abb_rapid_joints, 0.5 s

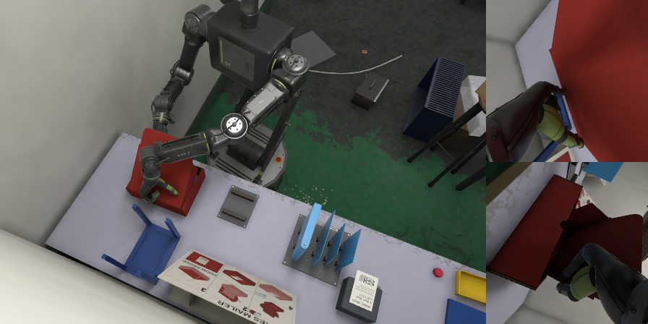R joints 10 17 -20 116 24 -41 -79, 548 -106 123, 94 -13 -31, 15 99 4, 6, tips 15 21 124, 19 38 121, 6 45 63, -10 43 56, -22 42 51. L joints 81 -5 -78 33 60 -77 -20, 640 48 102, -5 58 -82, -59 64 49, 68, tips 15 9 123, 16 -104 124, 7 -43 74, -10 -40 66, -22 -39 60. Torso joints 413. Base. Camera 844 546 1280, -38 -26 -89, -58 81 1
T_ROB_R: MoveAbsJ [10.3,17.1,-20.2,115.7,24.1,-41.0,-79.0], vmax, fine, tool0;
T_ROB_R: g_MoveTo 5.5;
T_ROB_R: Set_thumb [15.0,21.1,124.5];
T_ROB_R: Set_index [18.9,38.5,120.9];
T_ROB_R: Set_middle [6.3,44.8,63.0];
T_ROB_R: Set_ring [-10.1,43.2,55.9];
T_ROB_R: Set_little [-21.8,42.0,51.1];
T_ROB_L: MoveAbsJ [81.2,-5.1,-78.2,32.5,60.0,-77.1,-20.4], vmax, fine, tool0;
T_ROB_L: g_MoveTo 68.0;
T_ROB_L: Set_thumb [15.2,9.4,123.4];
T_ROB_L: Set_index [16.2,-104.1,124.3];
T_ROB_L: Set_middle [6.6,-43.2,74.0];
T_ROB_L: Set_ring [-10.0,-39.9,66.1];
T_ROB_L: Set_little [-21.7,-39.3,59.6];
Set_torso [413.4];
Set_base [0.0,0.0,0.0];

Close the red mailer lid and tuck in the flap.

T_ROB_R: MoveAbsJ [6.2,20.5,-18.8,119.5,25.5,-39.7,-78.5], vmax, fine, tool0;
T_ROB_R: g_MoveTo 28.0;
T_ROB_R: Set_thumb [14.8,16.6,124.3];
T_ROB_R: Set_index [15.0,73.2,125.0];
T_ROB_R: Set_middle [6.3,44.0,71.4];
T_ROB_R: Set_ring [-10.0,40.1,64.1];
T_ROB_R: Set_little [-21.5,39.9,56.5];
T_ROB_L: MoveAbsJ [81.3,-5.6,-78.3,31.5,60.2,-77.4,-21.2], vmax, fine, tool0;
T_ROB_L: g_MoveTo 67.5;
T_ROB_L: Set_thumb [15.5,9.5,124.3];
T_ROB_L: Set_index [17.3,-102.1,125.3];
T_ROB_L: Set_middle [6.6,-43.2,73.8];
T_ROB_L: Set_ring [-10.0,-39.9,66.2];
T_ROB_L: Set_little [-21.5,-39.3,59.7];
